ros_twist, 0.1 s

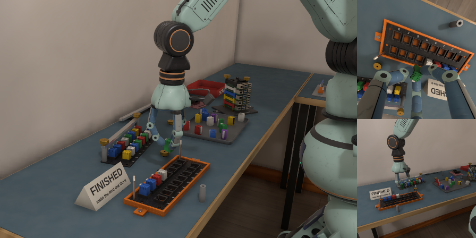R 345 349 103, 0 0 -100, 17 99 0, 17, tips 0 -15 146, 15 8 146, -15 9 146. Base. Camera -42 1104 465, 41 -85 -34, -89 -45 5

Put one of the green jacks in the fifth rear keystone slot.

twist: {linear: {x: 0.003, y: 0.032, z: -0.136}, angular: {x: 0.03, y: 0.00, z: 0.50}}
gripper: {position: 0.002}
thumb: {thumb_x: 0.000, thumb_y: 0.000, thumb_z: 0.000}
index: {index_x: 0.000, index_y: 0.000, index_z: 0.000}
middle: {middle_x: 0.000, middle_y: 0.000, middle_z: 0.000}
cmd_vel: {linear: {x: 0.000, y: 0.000}, angular: {z: 0.00}}
